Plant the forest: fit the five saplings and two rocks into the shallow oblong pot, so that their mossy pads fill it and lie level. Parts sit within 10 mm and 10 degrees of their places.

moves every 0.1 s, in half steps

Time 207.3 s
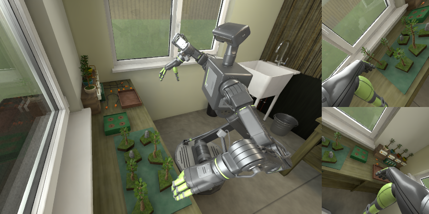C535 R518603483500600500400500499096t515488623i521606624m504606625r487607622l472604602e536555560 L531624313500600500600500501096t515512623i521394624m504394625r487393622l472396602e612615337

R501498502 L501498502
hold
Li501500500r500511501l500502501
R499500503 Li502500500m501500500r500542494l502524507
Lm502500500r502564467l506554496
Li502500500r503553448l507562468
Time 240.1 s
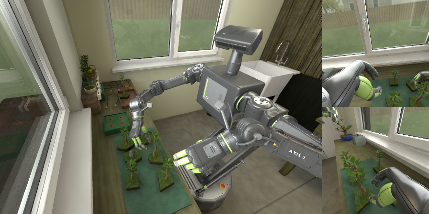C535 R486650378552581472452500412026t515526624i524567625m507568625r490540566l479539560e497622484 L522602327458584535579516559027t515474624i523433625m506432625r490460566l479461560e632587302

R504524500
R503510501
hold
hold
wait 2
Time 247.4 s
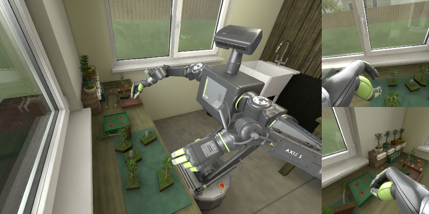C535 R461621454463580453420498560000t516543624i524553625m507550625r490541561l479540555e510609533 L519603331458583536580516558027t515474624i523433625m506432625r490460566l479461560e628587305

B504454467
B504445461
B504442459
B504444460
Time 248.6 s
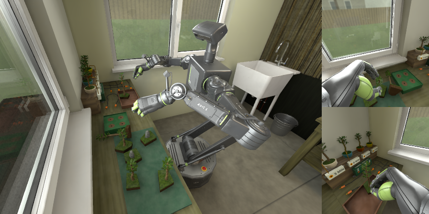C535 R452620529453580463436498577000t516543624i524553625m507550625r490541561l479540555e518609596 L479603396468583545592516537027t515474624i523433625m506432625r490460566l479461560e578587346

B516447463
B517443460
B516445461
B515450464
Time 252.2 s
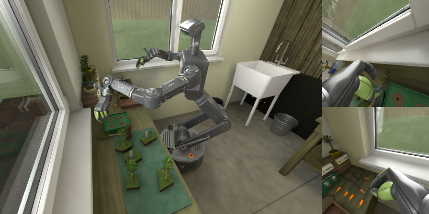C535 R449621590447580472451499587000t516543624i524553625m506550625r490541561l479540555e526609641 L418643419511599494537502593027t515474624i523433625m506432625r490460566l479461560e492599411

L490540435497470481500e470504541
L505532450499468480500e471500543
L515522465500468482500
L529516482500468482500
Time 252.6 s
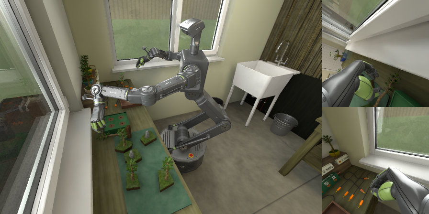C535 R449621590447580472451499587000t516543624i524553625m506550625r490541561l479540555e526609641 L419651408527596497514499599027t515474624i523433625m506432625r490460566l479461560e486599420

L538510498501470481500
L542504511501472481500
L544500519502474483500e493498513
L533500519502480487500e494488510
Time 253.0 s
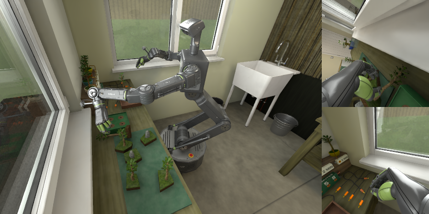C535 R449621590447580472451499587000t516543624i524553625m506550625r490541561l479540555e526609641 L428652409540592505493497600027t515474624i523433625m506432625r490460566l479461560e483600424

L519500510502486492500e492486511
L510500506e495492507
hold
hold
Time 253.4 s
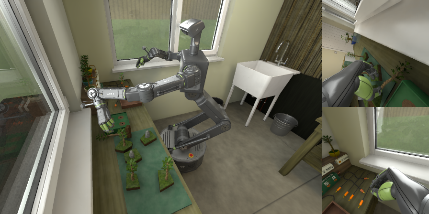C535 R449621590447580472451499587000t516543624i524553625m506550625r490541561l479540555e526609641 L430653411543590509486497599027t515474624i523433625m506432625r490460566l479461560e483598425

hold
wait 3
L503498501
L504498500
hold
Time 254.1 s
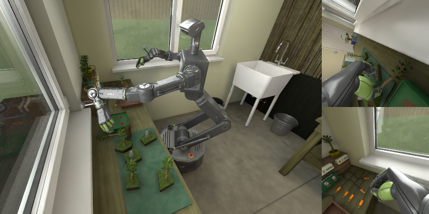C535 R449621590447580472451499587000t516543624i524553625m506550625r490541561l479540555e526609641 L431653411543590509487497599027t515474624i523433625m506432625r490460566l479461560e483598425

hold
hold
L506506499500500504500
L512516498500498509500
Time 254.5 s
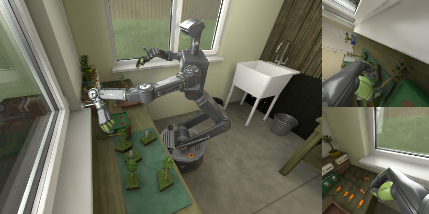C535 R449621590447580472451499587000t516543624i524553625m506550625r490541561l479540555e526609641 L431654411541591509486497599027t515474624i523433625m506432625r490460566l479461560e484598424

L520526499501498511500
L521532500501500511500
L522534502499500507500
L520530503500500504500
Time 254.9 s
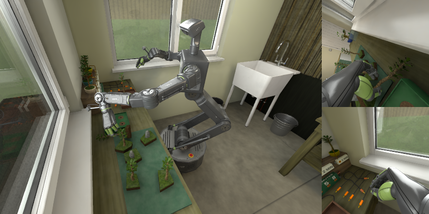C535 R449621590447580472451499587000t516543624i524553625m506550625r490541561l479540555e526609641 L435661411535593509486496599027t515474624i523433625m506432625r490460566l479461560e489602416

L515522503
L513518502
L507508501
hold
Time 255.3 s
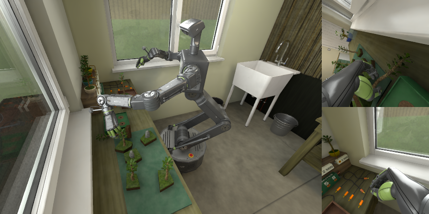C535 R449621590447580472451499587000t516543624i524553625m506550625r490541561l479540555e526609641 L437665411534593509486495599027t515474624i523433625m506432625r490460566l479461560e491604415

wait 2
Lt500495500i501503500m500504500
hold
Lm500504500
Lt500496500i500503500m500504500
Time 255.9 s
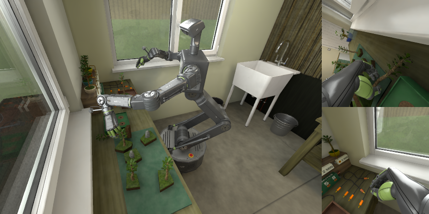C535 R449621590447580472451499587000t516543624i524553625m506550625r490541561l479540555e526609641 L437665411534593509486495599019t515470624i524435625m506436625r490460566l479461560e491604415

Lt500496500i500503500m500504500
Li500503500m500504500
Lt500496500i500504500m500504500
Lt500496500m500504500
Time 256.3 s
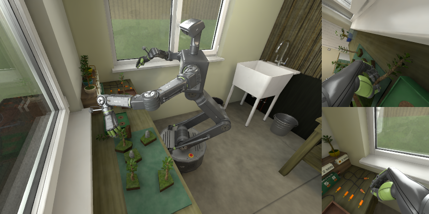C535 R449621590447580472451499587000t516543624i524553625m506550625r490541561l479540555e526609641 L437665411534593509486495599012t515466624i524439625m506440625r490460566l479461560e491604415

Lt500496500i500504500m500504500
Lt500501500i500504500m500499500
Lm500499500
Lt500496499i499500500m500502499
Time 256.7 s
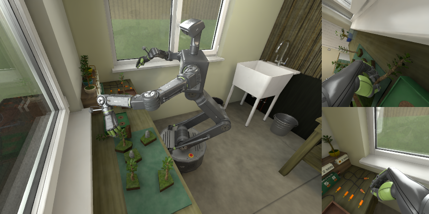C535 R449621590447580472451499587000t516543624i524553625m506550625r490541561l479540555e526609641 L437665411534593509486495599010t515466625i524442625m507441625r490460566l479461560e491604415

Lt501487496i499502499m499506498r500500498l500500498
Lt502483495i499504498m499508497r500500497l501500497
L503496501499500503500t502486495
L505494502498500508500i499506498r500500497l501499497
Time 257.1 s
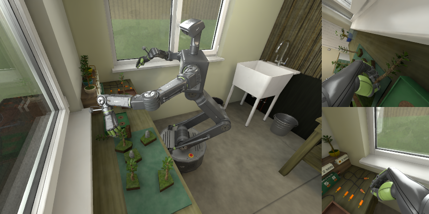C535 R449621590447580472451499587000t516543624i524553625m506550625r490541561l479540555e526609641 L437665412534594509486495599006t515463624i524442625m506442625r490460564l479461557e491604414

L507490501497500515500m500508497r500500497
L510486502498500522500l500500498e529488464
L514482501497500524500t501487496r500500497l500500498
L517478502496500527500
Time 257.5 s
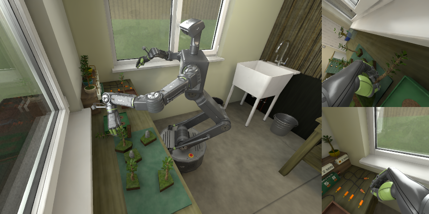C535 R449621590447580472451499587000t516543624i524553625m506550625r490541561l479540555e526609641 L439662412520598507487496599006t516463624i524442625m506442625r490460561l479460555e497602407

L517478502497500529500i498507498r500499497l500499498
L517478502497500529500l500499498
L518480504496500527500t500486495r500499498l500499498
L518482504496500527500r500499498l500499498
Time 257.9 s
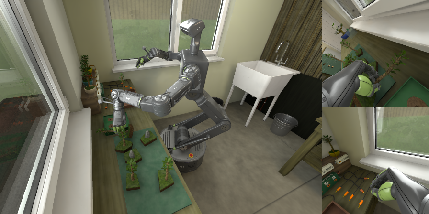C535 R449621590447580472451499587000t516543624i524553625m506550625r490541561l479540555e526609641 L441658412499600504488496599006t515463624i523442625m506443625r490459558l478459552e506601399

L520484503499500528500
L522484504499500528500
L524486503496500527500r499498499
L522488502496500527500
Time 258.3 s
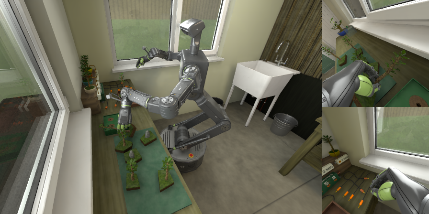C535 R449621590447580472451499587000t516543624i524553625m506550625r490541561l479540555e526609641 L445655413478597501489496599006t515463624i523442625m506443625r490458556l478458551e514600393

L522488502497500529500
L524488503497500529500
L524488503496500527500
L522490504495502525500
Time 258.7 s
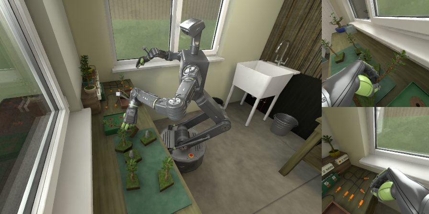C535 R449621590447580472451499587000t516543624i524553625m506550625r490541561l479540555e526609641 L449652413458591499489496599006t515463624i523442625m506443625r490457556l478458551e522598389

L520492503496502522500
L515494503500500516500
L508496502500500509500t499486495
hold
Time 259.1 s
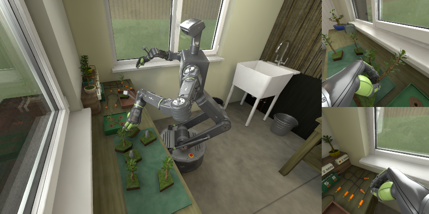C535 R449621590447580472451499587000t516543624i524553625m506550625r490541561l479540555e526609641 L452651414446584498490496599006t515463624i523442625m506443625r490457556l478458551e527598388

L502498499
hold
L500498500498500501500
hold
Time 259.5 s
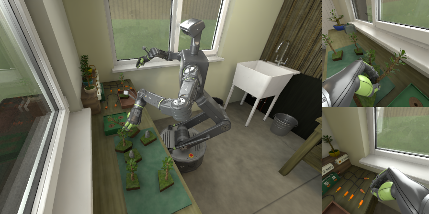C535 R449621590447580472451499587000t516543624i524553625m506550625r490541561l479540555e526609641 L452651413446584498490497599006t515463624i523443625m506443625r490457556l478458551e527598388

hold
hold
hold
Le504512500
Le507522501
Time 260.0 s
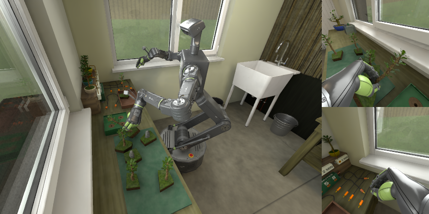C535 R449621590447580472451499587000t516543624i524553625m506550625r490541561l479540555e526609641 L451651414446584497490497599006t515463624i523443625m506443625r490457556l478458551e527599388

Le507522501
Le507522501
Le508528502
L501500502t499487495i500506497m499508496e509534504
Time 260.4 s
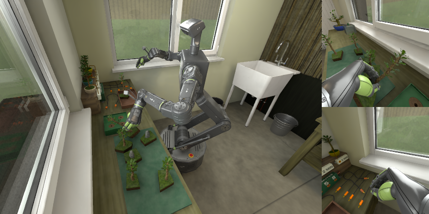C535 R449621590447580472451499587000t516543624i524553625m506550625r490541561l479540555e526609641 L451651413446584497490497599006t515463624i523443625m506443625r490457556l478458551e529604388

Le509532504
Le510536506
Le511540508
Le511546512
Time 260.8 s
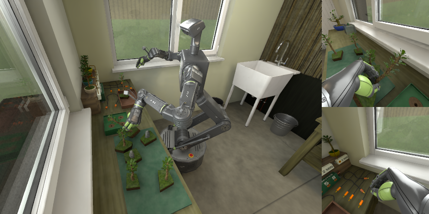C535 R449621590447580472451499587000t516543624i524553625m506550625r490541561l479540555e526609641 L451651414446584498491497599006t514464624i524443624m506443625r490457556l478458551e531612389

L501498502500500500500t499483494m500508496e511552517
L501500502e511558521
Li498506498m500509496e511560526
Lt500483494e512564530
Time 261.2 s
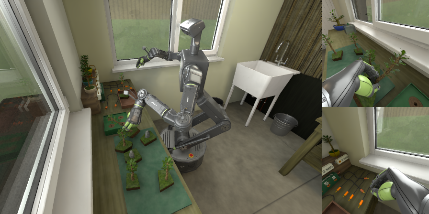C535 R449621590447580472451499587000t516543624i524553625m506550625r490541561l479540555e526609641 L451651414446584498491497599005t514463624i524443624m506443625r490457556l478458551e533624394

Le510566536
L501500502e507568544
Le506566549
Le504550541
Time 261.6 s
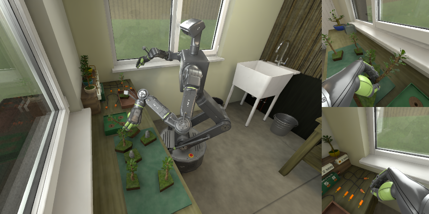C535 R449621590447580472451499587000t516543624i524553625m506550625r490541561l479540555e526609641 L452651413446584498490497599005t514463624i523443625m507443625r490457556l478458551e535638403

hold
hold
L504500503500502504500
L508500502498504510500
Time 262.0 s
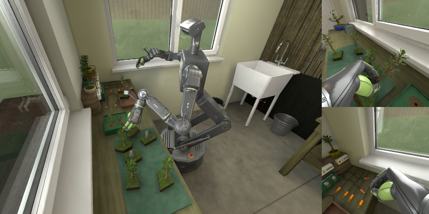C535 R449621590447580472451499587000t516543624i524553625m506550625r490541561l479540555e526609641 L452651413445583498491497599005t514463624i523443625m507443625r490457556l478458551e536641405

L514496504499504519500
L518492504498506526500
L518484504497510529500
L514476501498514530500
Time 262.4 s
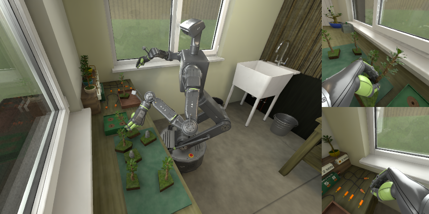C535 R449621590447580472451499587000t516543624i524553625m506550625r490541561l479540555e526609641 L455649414432573499496497600004t513462624i523445624m507442625r490457556l478458551e547641403

L512470501499518528500
L507468501502522524500i500501500m499514493
L504466500502524524500
L504468500501524522500
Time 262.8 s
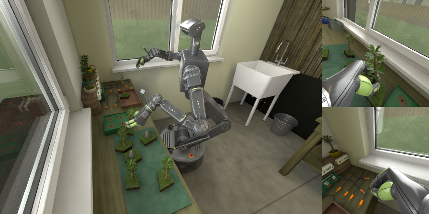C535 R449621590447580472451499587000t516543624i524553625m506550625r490541561l479540555e526609641 L456642414420558511512497599002t513461624i523447623m507441626r490457556l478458551e562638401

L506472499503524523500
L506474499505524522500
L506478499506522524500e558490512
L504482500506520524500t502486495i500500499
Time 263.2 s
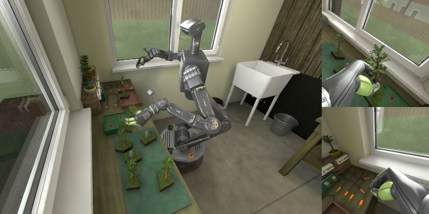C535 R449621590447580472451499587000t516543624i524553625m506550625r490541561l479540555e526609641 L457636415414544527529498596002t513461624i523447624m507441626r490457556l478458551e575635402

L506484499506518524500
L506488499508516523500
L504492500507512517500
L504494503504508512500
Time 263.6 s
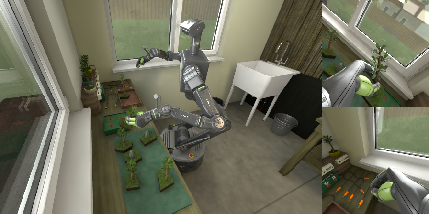C535 R449621590447580472451499587000t516543624i524553625m506550625r490541561l479540555e526609641 L458633415412528539540499591003t514461624i523446623m507442626r490457556l478458551e583635406

L503496501
L500498500501502502500
Li500501501m498514493
hold
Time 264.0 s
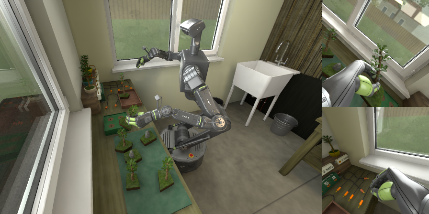C535 R449621590447580472451499587000t516543624i524553625m506550625r490541561l479540555e526609641 L458633415413526541542499591003t514461624i523446623m507442625r490457556l478458551e584635407

hold
hold
hold
hold
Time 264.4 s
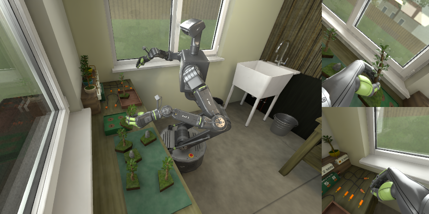C535 R449621590447580472451499587000t516543624i524553625m506550625r490541561l479540555e526609641 L458633415413526541542499591003t515462624i523445625m506442625r490457556l478458551e584635407

hold
L498498501
hold
hold
